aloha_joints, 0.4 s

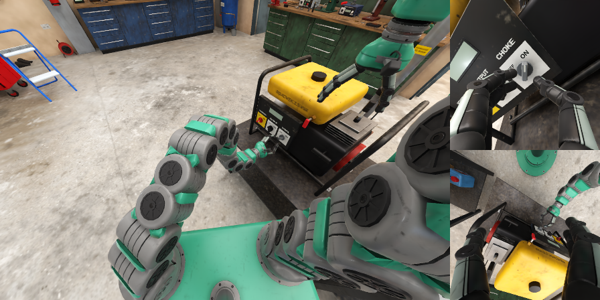R joints 32 -1 0 19 0 36 -93, 352 -401 617, 0 0 -100, 48 87 0, 126, tips 0 -75 146, 12 74 147, -12 74 147. L joints -40 22 5 29 -31 -29 39, 575 -370 199, 47 -88 0, -60 -32 -74, 26, tips 0 22 145, 12 -21 146, -12 -20 146. Camera 25 -8 865, 61 -7 -79, -11 -99 0
[-0.707, 0.379, 0.094, 0.500, -0.549, -0.511, 0.675, 0.20, 0.000, 0.022, 0.145, 0.012, -0.021, 0.146, -0.012, -0.020, 0.146, 0.555, -0.020, 0.000, 0.325, 0.001, 0.633, -1.619, 1.00, 0.000, -0.075, 0.146, 0.012, 0.074, 0.147, -0.012, 0.074, 0.147]

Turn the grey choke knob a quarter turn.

[-0.580, 0.361, 0.044, 0.561, -0.596, -0.569, 0.603, 0.39, 0.000, 0.034, 0.145, 0.012, -0.032, 0.146, -0.012, -0.033, 0.146, 0.555, -0.020, 0.000, 0.325, 0.001, 0.633, -1.619, 1.00, 0.000, -0.075, 0.146, 0.012, 0.074, 0.147, -0.012, 0.074, 0.147]
